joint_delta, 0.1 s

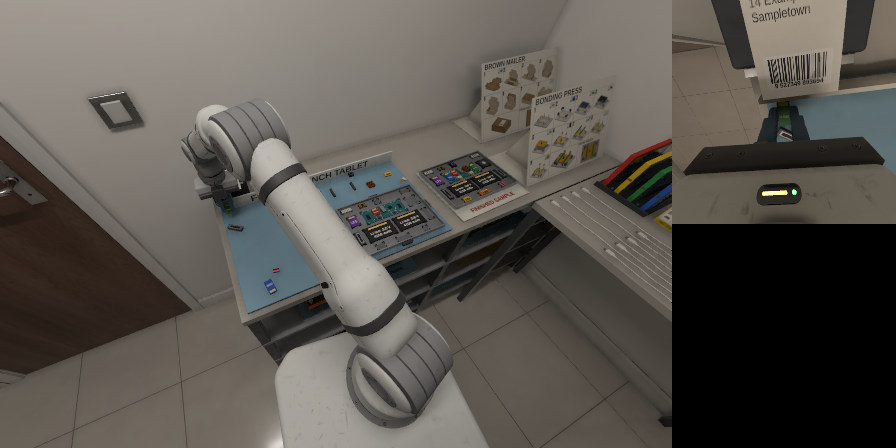R joints -26 52 73 0 54 21, 656 288 51, 0 0 -100, 9 -100 0, 17. Torso joints 492. Base. Head -17 52. Camera -4 128 697, 59 -18 -78, -29 -96 0

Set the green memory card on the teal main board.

R524464557500480477494
